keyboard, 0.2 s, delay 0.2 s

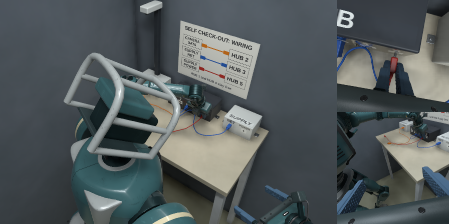R 260 682 442, -48 38 79, 84 -5 53, 110. L 195 893 1061, 27 90 35, 80 -1 -60, 12. Base. Camera 1808, 2 64 77, 100 -3 0

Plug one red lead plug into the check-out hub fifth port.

L> d3 f1 w3 x12
